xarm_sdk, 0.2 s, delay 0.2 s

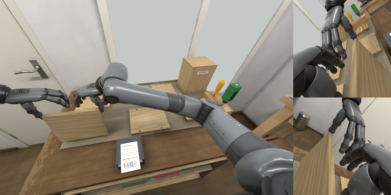R 489 193 219, 8 24 -97, 29 92 25, 87, tips 16 -6 123, 28 97 125, 6 98 125, -17 98 121. L 482 335 225, 10 -24 -97, -36 90 -26, 87, tips 16 6 123, 28 -97 125, 6 -98 124, -17 -97 121. Base. Head -8 43. Camera 134 -11 575, 73 -10 -68, -14 -99 0
right.set_servo_cartesian([489.0, 193.0, 219.3, 165.6, 0.4, 162.5])
right.set_gripper_position(767)
right.move_thumb(16.5, -5.9, 123.3)
right.move_index(28.2, 96.8, 124.5)
right.move_middle(5.6, 97.6, 124.6)
right.move_ring(-17.1, 97.7, 121.1)
left.set_servo_cartesian([481.7, 334.7, 224.9, -165.2, 0.1, -157.9])
left.set_gripper_position(774)
left.move_thumb(16.2, 6.4, 122.9)
left.move_index(28.2, -97.4, 124.9)
left.move_middle(5.6, -97.7, 124.3)
left.move_ring(-17.1, -97.4, 120.8)
base.move(0.0, 0.0, 0.0)
head.move(-7.8, 42.9)

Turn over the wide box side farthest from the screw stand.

right.set_servo_cartesian([435.4, 193.2, 238.8, 165.1, 0.1, 162.5])
right.set_gripper_position(634)
right.move_thumb(20.4, 9.4, 125.2)
right.move_index(28.2, 96.7, 124.9)
right.move_middle(5.6, 97.4, 124.5)
right.move_ring(-17.6, 97.5, 121.1)
left.set_servo_cartesian([429.4, 329.2, 242.9, -164.7, -0.1, -157.8])
left.set_gripper_position(637)
left.move_thumb(20.7, -11.2, 124.9)
left.move_index(28.1, -97.2, 124.4)
left.move_middle(5.6, -97.9, 124.4)
left.move_ring(-17.6, -97.4, 120.9)
